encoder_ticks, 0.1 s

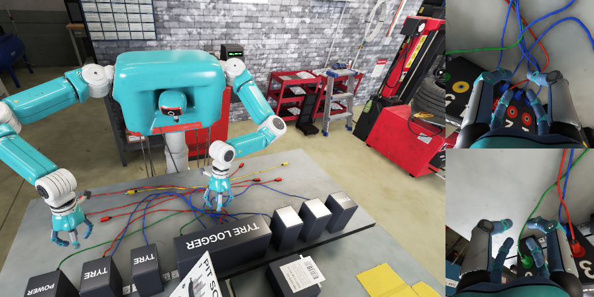R joints 53 72 -70 102 72 -69 29, 453 -395 924, 12 -7 -99, 95 28 10, 36, tips 0 -25 123, 25 0 123, 0 25 123, -24 0 123. L joints 53 27 -59 98 49 -87 56, 457 75 924, 22 -10 -97, -94 24 -24, 37, tips 0 25 123, 25 0 124, 0 -25 123, -25 0 123. Torso joints 544. Base. Camera 960 -128 1591, -74 30 -60, 34 94 6
2652,2865,1253,3211,2863,1258,2379,36,0,-25,123,25,0,123,0,25,123,-24,0,123,2651,2360,1376,3166,2608,1054,2690,37,0,25,123,25,0,124,0,-25,123,-25,0,123,544,0,0,2048

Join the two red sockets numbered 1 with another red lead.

2637,2863,1256,3255,2844,1237,2522,36,0,-25,123,25,0,123,0,25,123,-25,0,123,2597,2429,1399,3247,2600,1015,2771,36,0,26,123,25,0,124,0,-25,123,-25,0,123,544,0,0,2048
